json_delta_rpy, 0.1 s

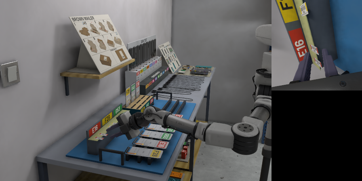R 935 -22 95, 79 -35 -50, -46 20 -87, 24. Camera 894 1137 632, -6 -96 -28, -100 6 -1

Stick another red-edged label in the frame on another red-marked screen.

{"arm": {"position": {"x": 0.0, "y": -0.1, "z": 0.0}, "rotation": {"roll": -0.1, "pitch": 0.0, "yaw": 0.4}}}
